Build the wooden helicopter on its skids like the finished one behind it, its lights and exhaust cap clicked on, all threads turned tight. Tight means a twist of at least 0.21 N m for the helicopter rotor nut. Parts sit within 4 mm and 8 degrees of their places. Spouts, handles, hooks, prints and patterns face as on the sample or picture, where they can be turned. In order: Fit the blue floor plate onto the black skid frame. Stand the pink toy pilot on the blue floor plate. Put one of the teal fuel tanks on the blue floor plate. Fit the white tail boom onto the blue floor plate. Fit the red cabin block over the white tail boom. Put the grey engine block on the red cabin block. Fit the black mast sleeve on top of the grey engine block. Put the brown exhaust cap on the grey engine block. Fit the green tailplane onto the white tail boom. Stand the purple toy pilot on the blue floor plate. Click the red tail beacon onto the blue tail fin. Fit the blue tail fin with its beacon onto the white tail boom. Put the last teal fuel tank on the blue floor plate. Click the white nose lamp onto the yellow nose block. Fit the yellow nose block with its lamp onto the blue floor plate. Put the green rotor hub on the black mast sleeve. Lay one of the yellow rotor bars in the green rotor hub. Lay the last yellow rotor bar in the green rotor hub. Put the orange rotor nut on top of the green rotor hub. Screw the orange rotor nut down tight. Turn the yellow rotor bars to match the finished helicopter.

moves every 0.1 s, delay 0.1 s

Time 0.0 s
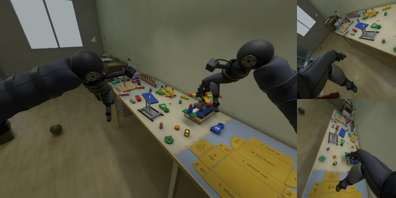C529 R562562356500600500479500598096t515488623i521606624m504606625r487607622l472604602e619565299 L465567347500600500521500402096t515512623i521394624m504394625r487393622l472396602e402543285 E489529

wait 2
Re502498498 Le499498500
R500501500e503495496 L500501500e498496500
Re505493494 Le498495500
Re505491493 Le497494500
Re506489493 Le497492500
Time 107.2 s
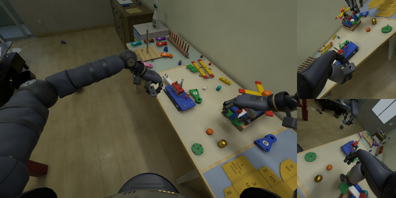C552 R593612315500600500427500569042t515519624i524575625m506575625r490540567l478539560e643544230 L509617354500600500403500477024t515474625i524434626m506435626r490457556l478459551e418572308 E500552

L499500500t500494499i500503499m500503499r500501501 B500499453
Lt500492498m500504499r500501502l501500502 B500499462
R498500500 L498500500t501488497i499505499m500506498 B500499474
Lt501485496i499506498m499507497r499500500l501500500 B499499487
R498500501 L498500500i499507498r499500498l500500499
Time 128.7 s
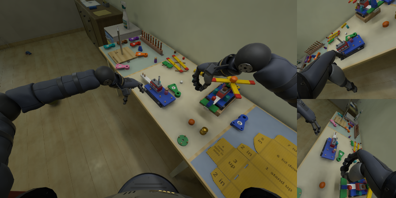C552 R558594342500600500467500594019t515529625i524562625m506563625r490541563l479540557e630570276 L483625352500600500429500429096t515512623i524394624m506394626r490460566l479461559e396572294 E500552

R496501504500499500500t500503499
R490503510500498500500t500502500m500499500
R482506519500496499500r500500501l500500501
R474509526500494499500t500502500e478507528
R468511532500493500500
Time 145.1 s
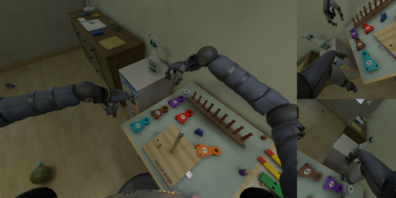C552 R534610366494600499440497580036t514522624i524572625m507572626r491541566l479540559e609581294 L473625331501600500429500429096t515512623i524394624m506394626r490460566l479461559e383570279 E500551

B500500488
B500500478
R502500500 B500500468
L502500501 B500500459
B500500451
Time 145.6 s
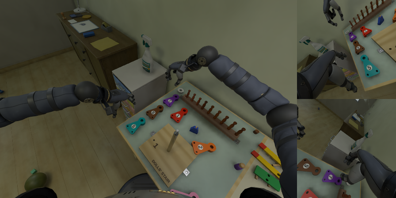C552 R535610366494600499440497580036t514522624i524572625m507572626r491541566l479540559e608581296 L473625331501600500429501429096t515512623i524394624m506394626r490460566l479461559e382570278 E500552

B500500444
R501500500500501500500 B500500437
R501500500 L501500500 B500500431
B500500427
R501500499 B499500423
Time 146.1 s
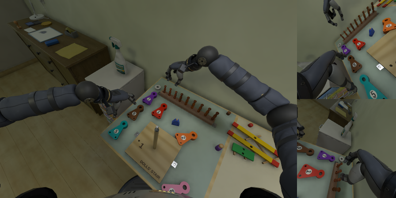C552 R535610366494600499440497580036t514522624i524572625m507572626r491541566l479540559e610581295 L473625332501600500429501429096t515512623i524394624m506394626r490460566l479461559e383571280 E500552

B499500421
B500499419
B500499420
B500499422
B499499425
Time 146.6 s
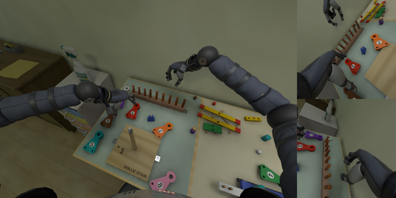C552 R535610366494600499440497580036t514522624i524572625m507572626r491541566l479540559e607581298 L473625332501600500429500429096t515512623i524394624m506394626r490460566l479461559e381571277 E500552

B499499429
B499499434
B500499440
B500499448
R499500500 B500499458
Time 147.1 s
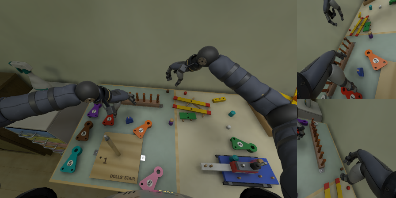C552 R535610366494600499440497580036t514522624i524572625m507572626r491541566l479540559e608582297 L473625332501600500429501429096t515512623i524394624m506394626r490460566l479461559e381571278 E500552

B499499467
R498499500 L498500499 B499499476
B500499485
R498500500500499500500
hold
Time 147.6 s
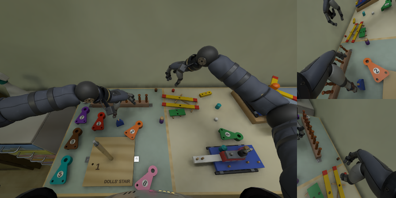C552 R535610367494600499440497580036t514522624i524572625m507572626r491541566l479540559e609582295 L473625332501600500429501429096t515512623i524394624m506394626r490460566l479461559e382571280 E500552

L499500500
hold
hold
hold
hold
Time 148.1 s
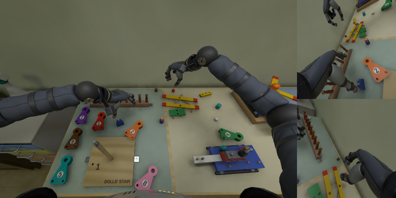C552 R534610366494600499440497580036t514522624i524572625m507572626r491541566l479540559e609582295 L473625332501600500429501429096t515512623i524394624m506394626r490460566l479461559e383570280 E500552

B500500500
hold
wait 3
R498503502500505501500
R496507504500510501500
R493512507500517502500
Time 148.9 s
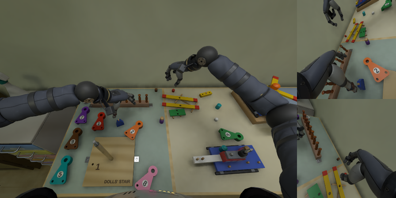C552 R534611367493600500444496583036t514522624i524572625m507572626r491541566l479540559e608583295 L473625332501600500429501429096t515512623i524394624m506394626r490460566l479461559e382570280 E500552

R492515510500524503500
R490518512500528504500
R489519513501529504500
R489520513501530504500
R489519513501530504500
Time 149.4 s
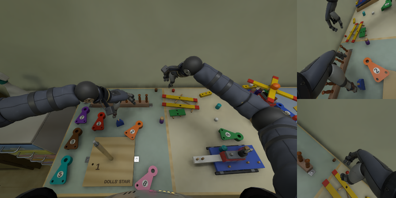C552 R528620373487599504488494599036t514522624i524572625m507572626r491541566l479540559e598591297 L473625332501600500429501429096t515512623i524394624m506394626r490460566l479461559e383570280 E500552

R488519513500530504500
R488520513500530503500
R489520513500531503500e463509509
R489519513501531504500
R489519513501530504500
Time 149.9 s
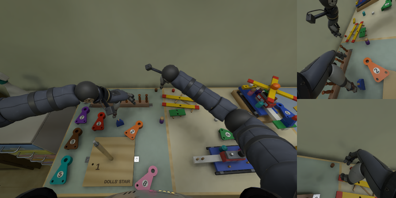C552 R523630380485598511538495592036t514522624i524572625m507572626r491541566l479540559e583597301 L473625332501600500429501429096t515512623i524394624m506394626r490460566l479461559e383570280 E500552

R488519512500530504500
R489518512500528503500
R490517511501525503500
R493516507501517502500
R497515504500509501500
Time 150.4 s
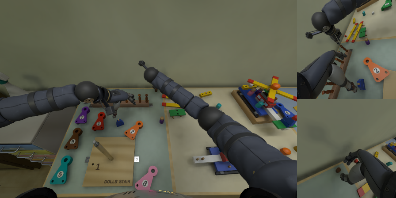C552 R517641387486597520582500557036t514522624i524572625m507572626r491541566l479540559e556598304 L473625331501600500429501429096t515512623i524394624m506394626r490460566l479461559e383570280 E500552

R500510502500504500500
R500504500
hold
hold
hold
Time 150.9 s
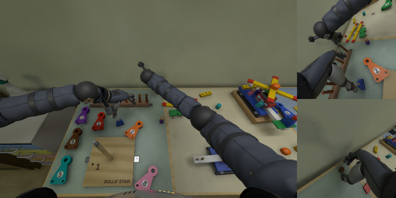C552 R516644388488597521585500552036t514522624i524572625m507572626r491541566l479540559e554598303 L473625332501600500429501429096t515512623i524394624m506394626r490460566l479461559e383570280 E500552

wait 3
R500500500
hold
R499503501
R498510503500500501500e497497502
R497515504e496495503
R498515502e497496502
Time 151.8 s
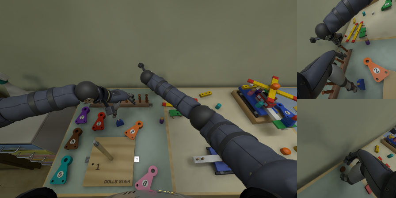C552 R515648389487597521585500552036t514522624i524572625m507572626r491541566l479540559e553597304 L473625332501600500429501429096t515512623i524394624m506394626r490460566l479461559e383570280 E500552

R499510500e498499501
R500504500
R500501500
hold
Rt501504500i500497500m500496500
Rt501512500i500489500m500489500
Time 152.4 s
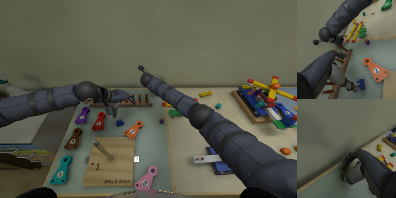C552 R515651389487597521585500552035t515522624i524572625m507571625r491541566l479540559e552596304 L473625332501600500429501429096t515512623i524394624m506394626r490460566l479461559e383570280 E500552

Ri500489500
Rt501510498i499496499m499495498r500500499
Rt502524491i498489496m499488494r499500497l500500498
Rt503532485i497485494m499484492
Rt504535482i497480493m499480491r500500497l501500497
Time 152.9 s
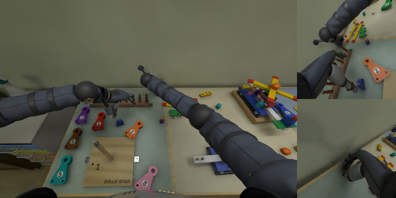C552 R515651389487597521585500552011t516536623i523562624m506562624r490541564l478540558e552596304 L473625332501600500429501429096t515512623i524394624m506394626r490460566l479461559e383570280 E500552

Rt504536481i497480492m499479490r500500497l501501498
Rt503534482m499480490l501501498
Rt502530485i498482493m501483492r500500497l500500498
Rt501524489i498486495m502488494l500500498
Rt500518493i498489497m497492496r500501497l500500498
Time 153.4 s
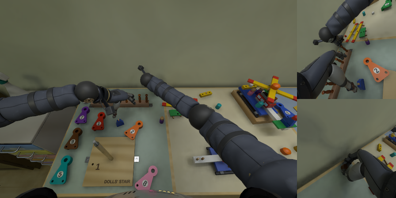C552 R515651389487597521585500552010t516537623i525562625m509560625r490541560l479540555e552596304 L473625332501600500429501429096t515512623i524394624m506394626r490460566l479461559e383570280 E500552

Rt501509497i498493498m498496498r500501497l500501498
Rt501505498i498494498m500499499l500501498
Rt501502500i498495499m501500500r500501498l500501498
R501495499i499496499m501501500
R501488499t501507498i499493498m500499500r499501499
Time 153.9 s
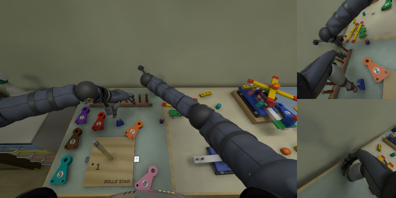C552 R515651389487597521585500552012t515534624i524563625m506560624r490542556l478542551e553596304 L473625331501600500429501429096t515512623i524394624m506394626r490460566l479461559e383570280 E500552

R504479494500496500500t501511496i499492497m500497499
R509472487500492500500t501510497
R515470481500488500500t501511497i498491498m500495499r500501500
R517470477500486500500t502513496i498490497m500494498e548503493
R520478472499483500500t502514496
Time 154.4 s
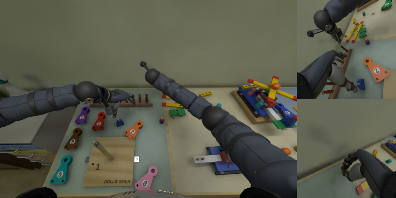C552 R519638383484597520577500563010t514535624i524562625m506559625r490543556l478542551e565598303 L473625332501600500429501429096t515512623i524394624m506394626r490460566l479461559e383570280 E500552

R523488467499479500500t502511496i499492497m500496498
R527496463499477500500t502508498i499494498m500498499r500500499
R529498460499475501500t502505499i499496499m499500500
R527498461500476501500t502504499m500501500r500500501e558493468
R525498465500478500500t501503499i499497499l501500501
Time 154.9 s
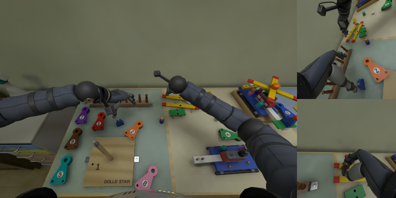C552 R534632362477597511542500591012t515534624i524562625m506559625r490543556l478542551e601599289 L473625332501600500429501429096t515512623i524394624m506394626r490460566l479461559e382570280 E500552

R519499472499482500500t501502499i499497499r500499502l501499502
R513500481499487500500r500499503l501499503
R507500489500493500500t501505499i499495499r500499502
R504500495500497500500t501510497i499494498m500497499r499500500l500500501
Rt501512497i499493498r500501498l500501499
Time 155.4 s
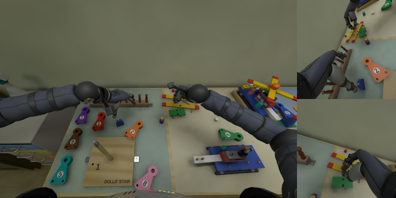C552 R541632352476597506523500597013t515533624i524562625m506560625r490542559l479541554e614596281 L473625332501600500429501429096t515512623i524394624m506394626r490460566l479461559e382570280 E500552

Rt501509498i499494498m500498500l500501498
Rt501507498r500501498
R500501500t502506499i499495499
Rt501503499i499497499m500499500
Rt501502499m500501500r500499501l500500501
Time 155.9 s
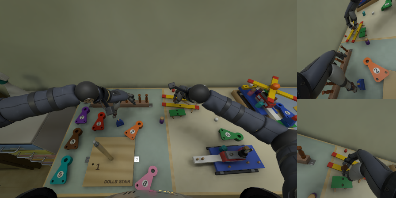C552 R541632352476597506522500597012t515534624i524562625m506560625r490543557l478542552e615595280 L473625332501600500429501429096t515512623i524394624m506394626r490460566l479461559e383570280 E500552

Ri499497499r500499502l501499502
Ri499498499r500499503 B500500499
Rt501504499i499497499m500499499l501499502 B500500491
Rt501507499i499495499m500497499r500500501l500500501 B500500477
Rt501510497i499494498m500496498r500501498l500501499 L501500500 B500500461
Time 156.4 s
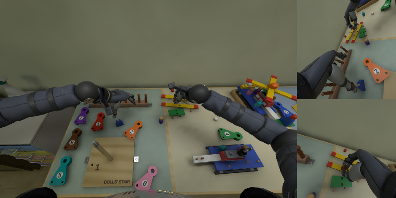C552 R541632352476597506523500597013t515533624i523562625m506560625r490542560l479540554e615595280 L473625332501600500429501429096t515512623i524394624m506394626r490460566l479461559e383570280 E500552

R502500500t502512497i499493498m500496499l500501498 B500500448
Rt501510497i499494498r500501497 L502500500 B500500438
R502500499t501508498m500498499l500500498 B500500431
Rt501506498i499495498m500498499r500500498 L501499500 B500500429
Rt501505499i499496499r500500499 B500500430
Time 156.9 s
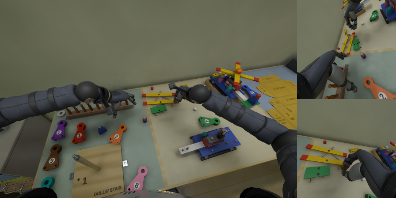C552 R542633352476597506523500597012t515534624i523562625m506560625r490543557l478541551e615595280 L473625332501600500429501429096t515512623i524394624m506394626r490460566l479461559e383571280 E500552

R500499500t501504499m500499500l501500500 B500500435
Rt501505499r500500501l501500501 B500500443
R499499500 B500500454
B500500467
R498500500t500504499i500497499m500499500r500499501l500500501 L498500499 B499500482
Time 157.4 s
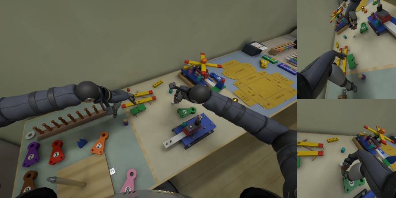C552 R541632352476597506523500597013t515533624i523562625m506560625r490543557l479541552e614595281 L473625332501600500429500429096t515512623i524394624m506394626r490460566l479461559e382571279 E500552

Rt500503499r500499502l500499502
R498500500 L498500499
Rr500500502
hold
Rl501500501
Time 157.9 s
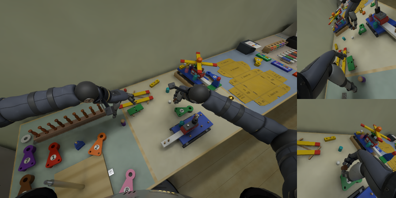C552 R541632352476597506523500597013t515533624i524562625m506560626r490542560l478540554e615595280 L473625331501600500429501429096t515512623i524394624m506394626r490460566l479461559e383570280 E500552

L500500500
Rt501504499
hold
hold
hold
hold
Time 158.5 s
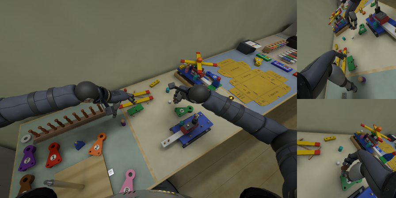C552 R541632352476597506523500597013t515533624i524562625m506560626r490542560l479540555e614595280 L473625332501600500429501429096t515512623i524394624m506394626r490460566l479461559e383570280 E500552

hold
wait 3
R501497496500496500500 L503505506500502500500
R502494492500491500500 L507511513500504500500
R503491487500485500500 L512519522500507500500
R504487483500480500500 L516525529500509500500
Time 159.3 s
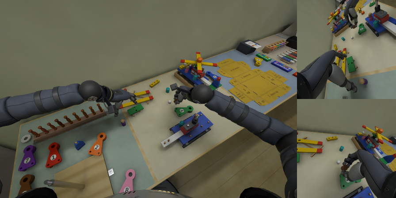C552 R542630349476597502510500600013t515533624i524562625m506560626r490542560l479540555e619592278 L476630337501600500425501434096t515512623i524394624m506394626r490460566l479461559e386573284 E500552

R506484479500476500500 L518529531500510500500
R506483477500474500500t501505499m500499499r500500499l500500499 L516528530501510500500
R506483476500473501500i499497499 L511523520501506500500
R505482475500473501500t501507498i499496499m500498499r500500498 L505518509501503500500
R505482475499473500500l500501499 L501511503
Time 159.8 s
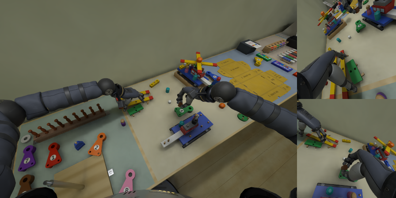C552 R545621336477597491463499593013t515533624i523562625m506560625r490542559l479540554e630580269 L482643350501600500417501445096t515512623i524394624m506394626r490460566l479461559e397579293 E500552

R505482475499472500500t501508498i499495499r499501498l500501498
R505482476500472501500i499494498
R505485476500472500500r500501498 L500500500
R505494476499472500500t500506498i499495498
R505504476499473500500
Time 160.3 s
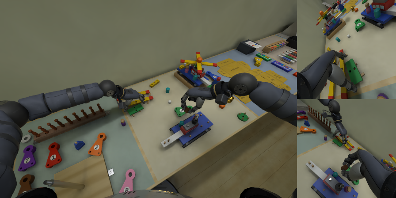C552 R548614324484597482425500566012t515534624i523561625m506560625r490543557l478541552e634573266 L482644350501600501417501445096t515512623i524394624m506394626r490460566l479461559e397579293 E500552

R505514477499475500500t501505499
R504520480500478500500t501505499i500496499m500499500r500499501
R502520487500485500500t501507498i500495499m500498499
R501516493500492500500
R501509497t501506498i499496499
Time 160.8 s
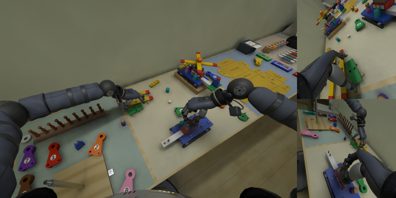C552 R550622314492597477406500533012t515534624i524561625m506560625r490542558l478541552e634575264 L482644350501600501417501445096t515512623i524394624m506394626r490460566l479461559e397579293 E500552

R500504499500499500500t501505499m500499500
Rl500500501
hold
Rr500500501
Rt501504499i499497499l501500501
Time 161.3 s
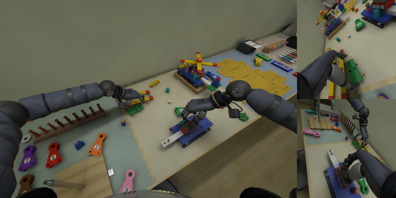C552 R550623313492597477405500532013t515533624i524561625m507560626r490542558l478541553e634576264 L482644350501600501417501445096t515512623i524394624m506394626r490460566l479461559e397579293 E500552

Rr500500502l501499501
Rl501499501
Rt500503499i500497499l500499501
Rl500500501
Rr500499501l500500501
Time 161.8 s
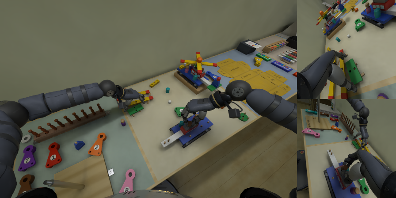C552 R550623313492597477405500532013t515533624i524561625m506560625r490542560l479540554e634576264 L482644350501600501417501445096t515512623i524394624m506394626r490460566l479461559e397579293 E500552

Rt501504499
Rt501505499
Rt501506499r500500499
Rl500500499
Rt501505499
Rt501504499
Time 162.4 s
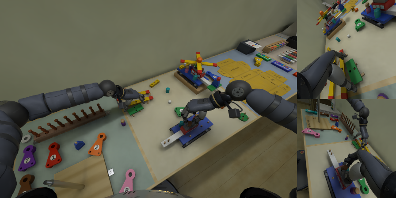C552 R550623313492597477405500532013t515533624i524562625m507560626r490541560l478540554e634576264 L482644350501600501417501445096t515512623i524394624m506394626r490460566l479461559e397579293 E500552

Rl501500500
Rr500500501
Rt500503499i499498499l501500501
Rt500502500i499499500m500500499r500500502l500500502
R500501499501500500500
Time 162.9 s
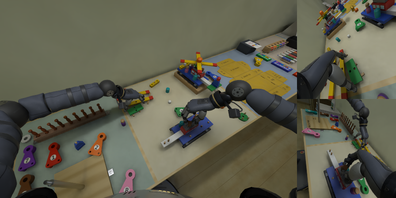C552 R550623313492597477405500532013t515533625i524562625m507560626r490541560l479540554e634576264 L482644350501600501417501445096t515512623i524394624m506394626r490460566l479461559e397579293 E500552

R500501499503500500500t500504499i500497500m500499500
R499501499504500501500
R499502499503500501500i500497499m500499500
R500504500502500500500t500502499i499498499
R500505500501500500500
